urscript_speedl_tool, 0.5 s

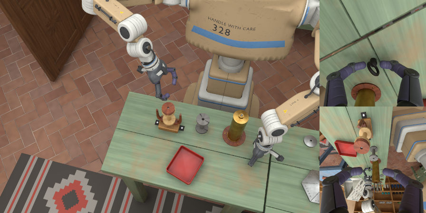R -17 1041 616, 43 88 -21, 43 0 90, 43, tips 0 -30 130, 0 29 131. L 325 1281 426, 0 100 0, -63 0 -77, 29, tips 0 23 130, 0 -22 130. Base. Camera 1292, -5 88 47, 100 6 0

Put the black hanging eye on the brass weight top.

speedl(in_tool([0.000, 0.000, 0.000, 0.00, 0.00, 0.00]), a=5) # right
rq_move(168) # right
set_thumb([0.000, 0.000, 0.000]) # right
set_index([0.000, 0.000, 0.000]) # right
speedl(in_tool([0.000, 0.001, 0.013, 0.00, 0.00, 0.00]), a=5) # left
rq_move(225) # left
set_thumb([0.000, -0.011, -0.001]) # left
set_index([0.000, 0.014, 0.000]) # left
set_base([0.000, 0.000, 0.000])
